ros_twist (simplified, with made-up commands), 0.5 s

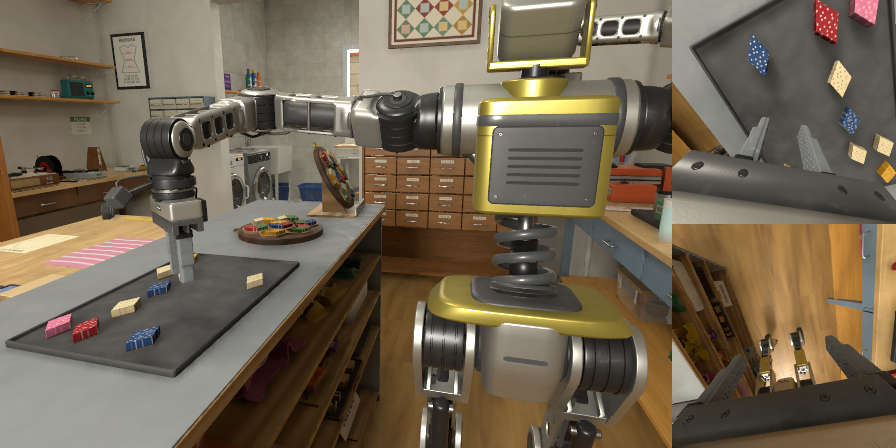R 394 -89 295, 0 0 -100, 0 -100 0, 110. L -210 532 83, 0 0 -100, 59 81 0, 41. Base. Camera -755 106 313, 93 28 -24, 29 -96 -1

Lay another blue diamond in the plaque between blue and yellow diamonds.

right_twist: {linear: {x: 0.000, y: 0.000, z: 0.000}, angular: {x: 0.00, y: 0.00, z: 0.00}}
right_gripper: {position: 0.110}
left_twist: {linear: {x: -0.169, y: 0.004, z: -0.028}, angular: {x: 0.00, y: -0.01, z: -0.07}}
left_gripper: {position: 0.041}
cmd_vel: {linear: {x: 0.000, y: 0.000}, angular: {z: 0.000}}
